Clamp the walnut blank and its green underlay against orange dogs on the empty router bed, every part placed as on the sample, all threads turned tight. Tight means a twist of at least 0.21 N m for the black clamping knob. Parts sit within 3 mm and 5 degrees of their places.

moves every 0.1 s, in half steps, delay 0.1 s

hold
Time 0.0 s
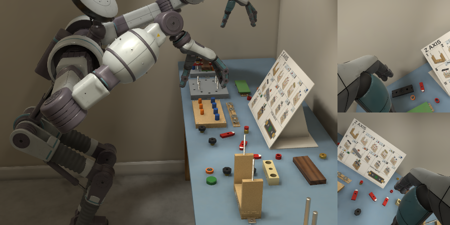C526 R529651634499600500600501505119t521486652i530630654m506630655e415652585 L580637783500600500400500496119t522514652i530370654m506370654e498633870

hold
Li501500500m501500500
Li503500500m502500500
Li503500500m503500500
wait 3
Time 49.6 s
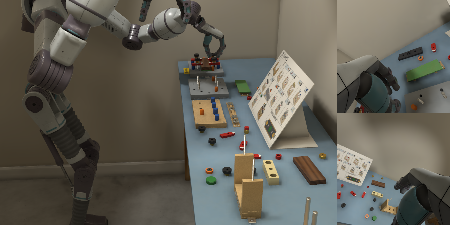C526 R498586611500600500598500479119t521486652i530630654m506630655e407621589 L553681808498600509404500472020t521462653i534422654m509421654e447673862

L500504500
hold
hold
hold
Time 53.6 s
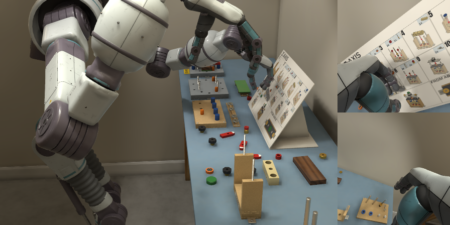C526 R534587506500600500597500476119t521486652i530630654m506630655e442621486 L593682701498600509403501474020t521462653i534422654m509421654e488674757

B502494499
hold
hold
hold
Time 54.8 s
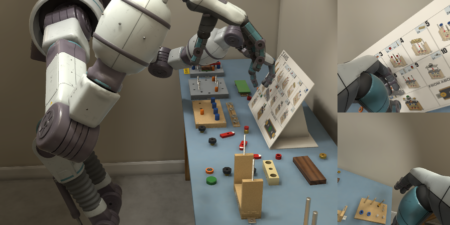C526 R534587504500600500597500476119t521486652i530630654m506630655e443621484 L592677699499600509403501478022t521463653i534421654m509421654e488673758

L424506517496534500500
L410518519496542502500
L402526521494546501500e403494591
L400532520494548501500e394484594
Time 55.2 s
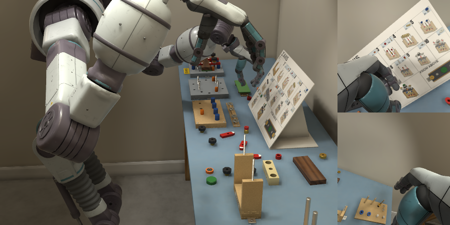C526 R534587504500600500597500476119t521486652i530630654m506630655e443621484 L577679702501600507400501503022t521463653i534421654m509421654e471673773

L402538521494546503500
L404542521494546503500
L406548521496544504500
L406552519496544504500
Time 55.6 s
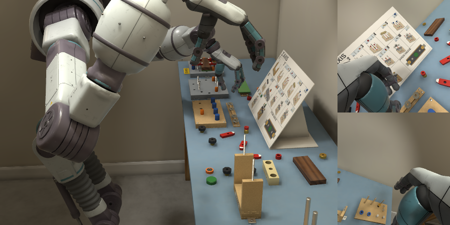C526 R534587504500600501597500476119t521486652i530630654m506630655e443621484 L556687706502600504406501535022t521463653i534421654m509421654e450668790

L410552519496542504500
L418554518496540504500
L430552515496534504500
L447546511496526504500
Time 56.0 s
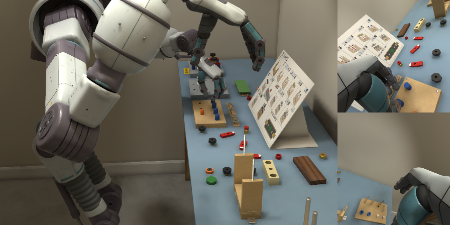C526 R534587504500600500597500476119t521486652i530630654m506630655e443621484 L539697709502600502421500561022t521463653i534421654m509421654e434657802

L465536507498516504500
L483520504498508504500
hold
hold
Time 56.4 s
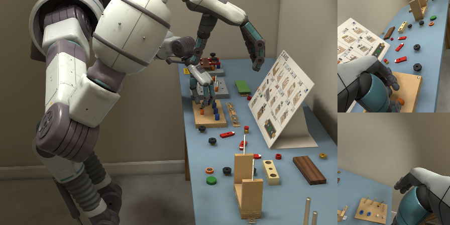C526 R534587504500600500597500476119t521486652i530630654m506630655e443621484 L532703710500600500427500569022t521463653i534421654m509421654e430653805

L500500500500500500500
L500502500
L502512502
L504524504
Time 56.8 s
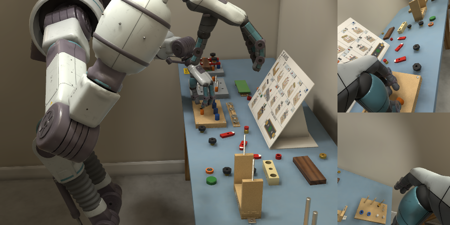C526 R534587504500600500597500476119t521486652i530630654m506630655e443621484 L532704711500600500427500569022t521463653i534421654m509421654e430653805

L502534502
L502536500
L500530500
L500520500
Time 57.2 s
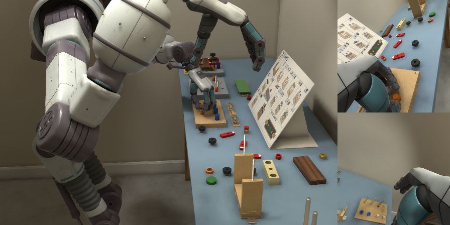C526 R534587504500600500597500476119t521486652i530630654m506630655e443621484 L533711711500600500427500568022t521463653i534421654m509421654e429656804

L500510500
L500506500
hold
hold
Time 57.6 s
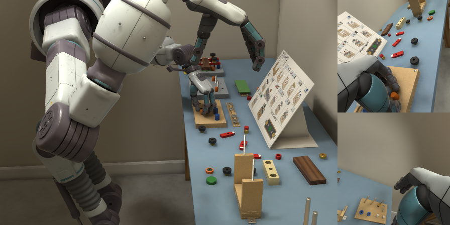C526 R534587504500600500597500476119t521486652i530630654m506630655e443621484 L533712711500600500427500569022t521463653i534421654m509421654e428656803

hold
Lt501498500i500503500m500503500
Lt501496500i500504500m500504500
Li500504500m500504500
Li500504500m500504500
Lt500498500i500504500m500504500
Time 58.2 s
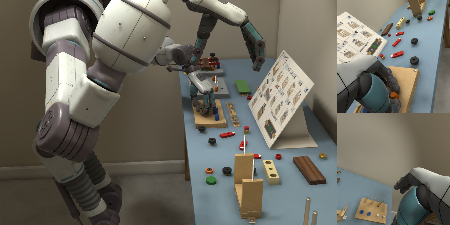C526 R534587504500600500597500476119t521486652i530630654m506630655e443621484 L533712711500600500427500569014t522460653i534425654m509426654e428656803

Lt500498500i500505500m500504500
Lt500497500i500505500m500504500
Li500505500m499500500
Lt500501500i499500500m499500500
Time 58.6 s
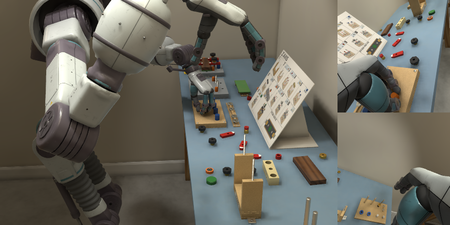C526 R534587504500600500597500476119t521486652i530630654m506630655e443621484 L533712711500600500427500569008t522458653i534430655m509429655e428656803

Lt500497499i499501499m500502499
Lt500495499i499502499m500503499
hold
hold
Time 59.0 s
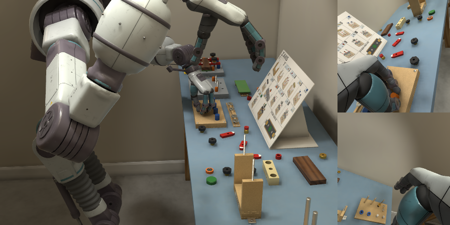C526 R534587504500600500597500476119t521486652i530630654m506630655e443621484 L533712711500600500427500569007t522457653i534430655m509430654e428656803

Li499503499m500503499
Lt500495499
hold
hold
L500482500
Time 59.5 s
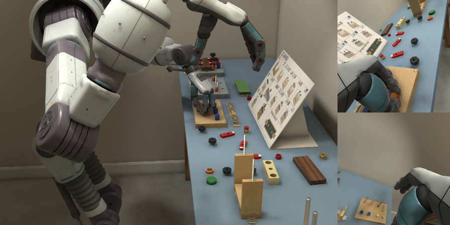C526 R534587504500600500597500476119t521486652i530630654m506630655e443621484 L533712711500600500427500569007t522457653i533430655m509430654e428656803

L500466502
L503458512500504500500
L503464528500510500500
L509468555500516500500
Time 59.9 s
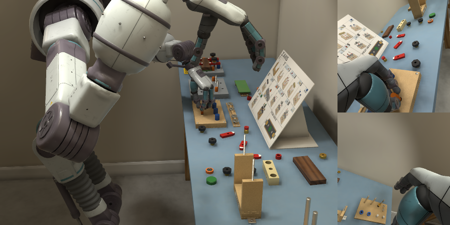C526 R534587504500600500597500476119t521486652i530630654m506630655e443621484 L533706713500600500429500570007t522457653i533430655m509430654e430651807

L509474577500522500500i500504499m500503499
L511476595500528502500t500494498m500504499
L512480604500530502500t501493498e495420536
L514482606498530502500e494436525
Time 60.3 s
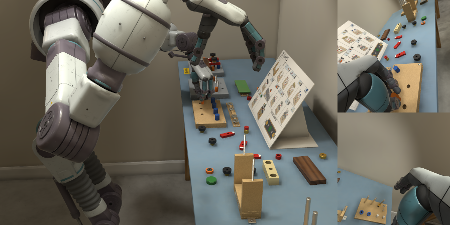C526 R534587504500600500597500476119t521486652i530630654m506630655e443621484 L535700729500600501441500581007t522457653i534431655m509430655e429633815

L512486606498530502500m499504498e494452518
L514486606500532500500
L512490606500532500500
L512492606502532502500
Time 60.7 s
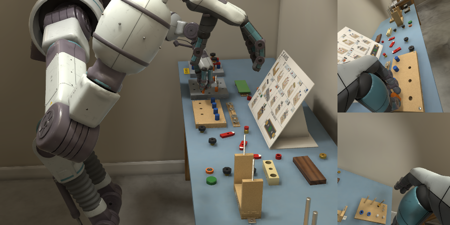C526 R534587504500600500597500476119t521486652i530630654m506630655e443621484 L537697751501600500461501592006t522457653i534431655m508431654e428625818

L512494606502532502500
L512498606502532502500
L512500606502532502500
L512502606502532502500
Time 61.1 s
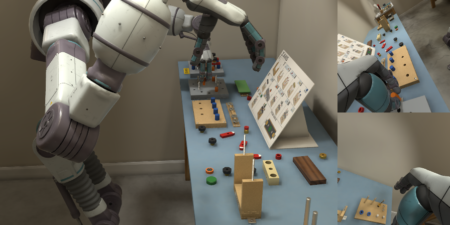C526 R534587504500600500597500476119t521486652i530630654m506630655e443621484 L540696772501600499482501598006t522457653i534431655m508431654e431627818

L512504606502532502500
L512508606502530502500
L514508604502530502500
L511514597504530502500
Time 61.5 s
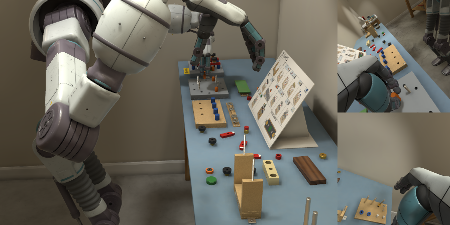C526 R534587504500600500597500476119t521486652i530630654m506630655e443621484 L542696794501600498504502600006t522457653i534431655m508431654e439632815

L510516587504528502500
L508516567504520502500
L506514545504514502500
L504510522
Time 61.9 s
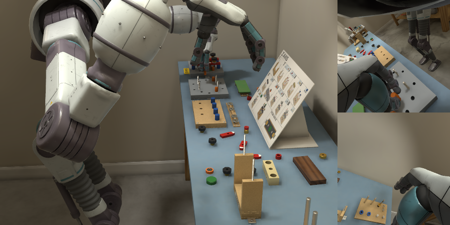C526 R534587504500600500597500476119t521486652i530630654m506630655e443621484 L544699811501600498521502598006t522457653i534431655m508431654e448635812

hold
Lt500495498m500502499
Lt500496499i499503499
hold
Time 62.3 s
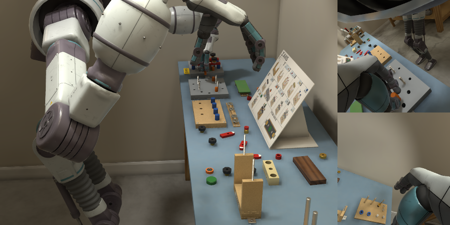C526 R534587504500600500597500476119t521486652i530630654m506630655e443621484 L544700813500600500523500597006t522457653i534431655m508431654e449635811

L504502502
L507504507
L507506507
L504510504
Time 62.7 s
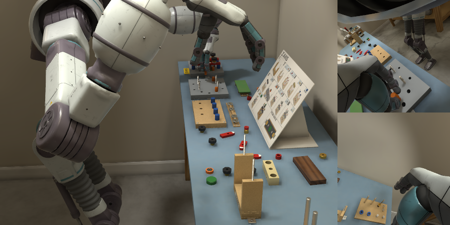C526 R534587504500600500597500476119t521486652i530630654m506630655e443621484 L545700814500600500523500597006t522457653i534431655m508431654e451636810

L500512500
L498514498
L498512500
L500512500
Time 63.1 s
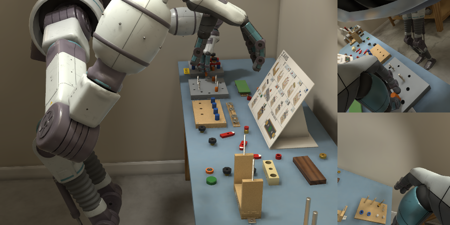C526 R534587504500600500597500476119t521486652i530630654m506630655e443621484 L545703814500600500523500597006t522457653i534431655m508431654e451637810

L500512500
L500512498
L500512500
L500512500
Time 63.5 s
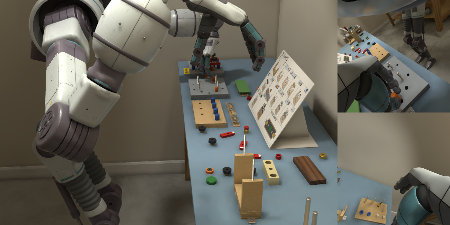C526 R534587504500600500597500476119t521486652i530630654m506630655e443621484 L545705814500600500523500597006t522457653i534431655m508431654e452638809

L500512500
L500512500
L500510500
L500510500
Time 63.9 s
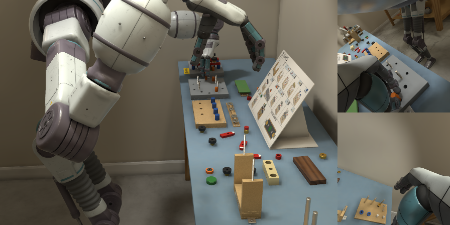C526 R534587504500600500597500476119t521486652i530630654m506630655e443621484 L545708814500600500523500597006t522457653i534431655m508431654e452639809

L500512500
L500512500
L500512500m500501500
L500512500
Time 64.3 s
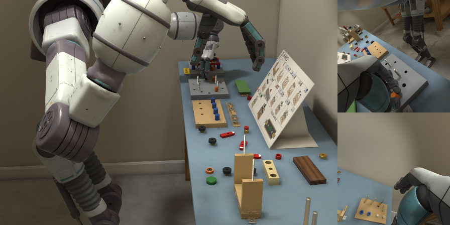C526 R534587504500600500597500476119t521486652i530630654m506630655e443621484 L545710814500600500523500597006t522457653i534431655m508431654e452640808

L500512500
L500508500
L500504500
Lt500495499m500502499
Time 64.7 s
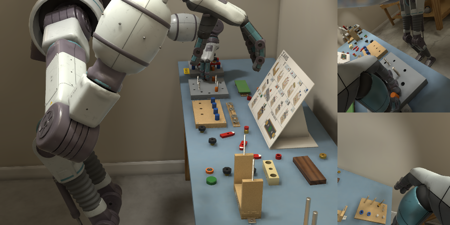C526 R534587504500600500597500476119t521486652i530630654m506630655e443621484 L545712814500600500523500597006t522457653i534431655m508430655e453640808

L500504500t500494499
Lt500493498i499504499m500503499
hold
L500500500
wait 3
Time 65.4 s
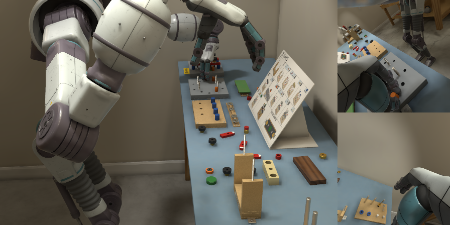C526 R534587504500600500597500476119t521486652i530630654m506630655e443621484 L545712814500600500523500597006t521457653i534431655m509431655e452640808

hold
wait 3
Lt500495499i499503499m500502499
L500502500t500499500i500501500m500501500
L500504500t500501500i500499500m500499500
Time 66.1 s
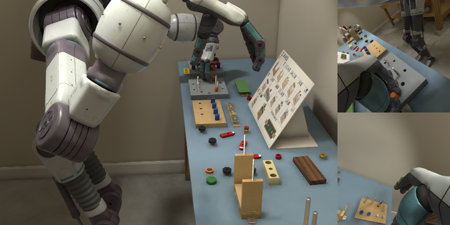C526 R534587504500600500597500476119t521486652i530630654m506630655e443621484 L545712814500600500523500597006t521457653i534431655m509431655e452640808

hold
Lt500501500i500499500m500499500
Li500499500m500498500
Lt500503500i500496500m500496500
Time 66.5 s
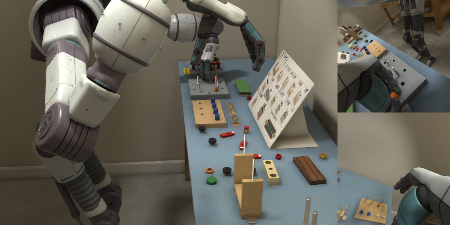C526 R534587504500600500597500476119t521486652i530630654m506630655e443621484 L545712814500600500523500597009t521459653i534430655m509429655e453640808

Lt500507500i500491499m500490500
Lt500508500i500489500m500490500
Lt500505500i500493500
Lt500501500m500498500
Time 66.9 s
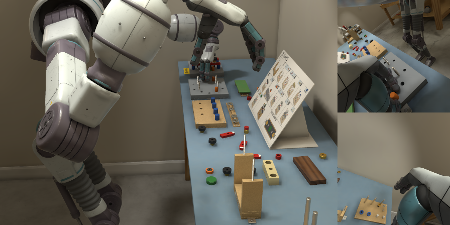C526 R534587504500600500597500476119t521486652i530630654m506630655e443621484 L545712814500600500523500597026t521466653i534420655m509419655e453640808

hold
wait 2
L500494500
L500480500
L500468496
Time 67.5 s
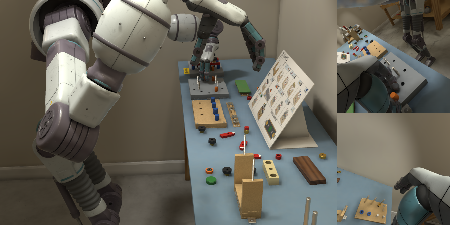C526 R534587504500600500597500476119t521486652i530630654m506630655e443621484 L545711814500600500523500597027t521466653i534419655m509418655e452640808

L500462480500496500500
L500464460500492500500
L502468434500486500500
L502472414500482500500
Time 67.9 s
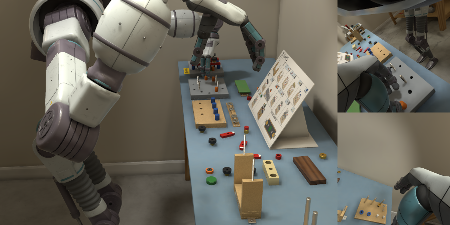C526 R534587504500600500597500476119t521486652i530630654m506630655e443621484 L546703806500600501517499598027t521466653i534419655m509418655e448638810

L502478400498480500500
L502480396498478500500
L502486394498476500500e473498507
L504488392498476500500
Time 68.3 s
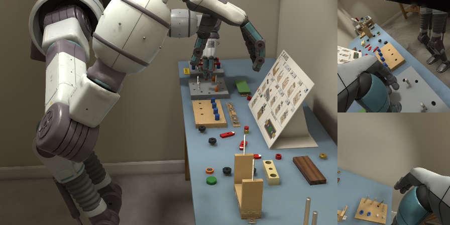C526 R534587504500600500597500476119t521486652i530630654m506630655e443621484 L546699785499600501502499600027t521466653i534419655m509418655e442637812

L502494392498478498500
L502498392498478498500
L502504392498478498500
L504508392498478500500
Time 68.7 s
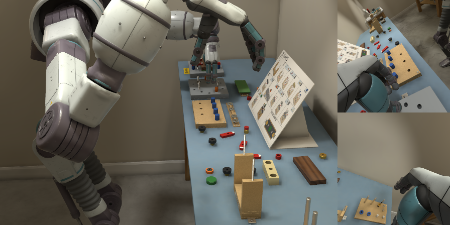C526 R534587504500600500597500476119t521486652i530630654m506630655e443621484 L547698763500600501486499599027t521466653i534419655m509418655e439640811

L504514398498478500500
L504516412498480498500
L502518434498486498500
L502516456498492498500
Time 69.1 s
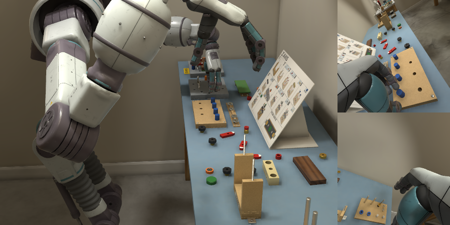C526 R534587504500600500597500476119t521486652i530630654m506630655e443621484 L547701745500600501473499596027t521466653i534419655m509418655e440646808

L500510478498496500500
L501506492498498500500
hold
hold
